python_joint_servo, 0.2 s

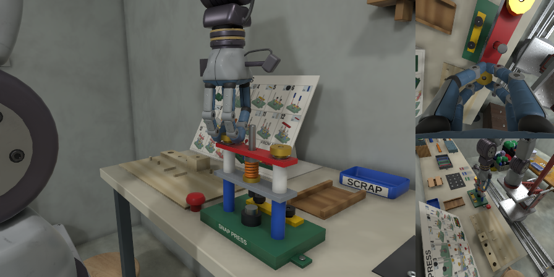R joints -13 5 128 0 46 169, 664 85 991, 0 0 -100, -91 -40 0, 0, tips 21 -2 145, 18 6 146, -18 6 146, -18 -9 145. Torso joints 374. Camera 325 -316 1104, 57 79 -22, 81 -59 -2
arm.servo_j([-0.228, 0.090, 2.241, -0.005, 0.811, 2.957])
arm.gripper.move(0.000)
arm.move_thumb(0.021, -0.002, 0.145)
arm.move_index(0.018, 0.006, 0.146)
arm.move_middle(-0.018, 0.006, 0.146)
arm.move_ring(-0.018, -0.009, 0.145)
torso.move(0.374)

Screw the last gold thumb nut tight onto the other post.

arm.servo_j([-0.226, 0.086, 2.233, -0.003, 0.823, 2.864])
arm.gripper.move(0.019)
arm.move_thumb(0.019, -0.019, 0.146)
arm.move_index(0.018, 0.019, 0.146)
arm.move_middle(-0.018, 0.019, 0.147)
arm.move_ring(-0.018, -0.019, 0.147)
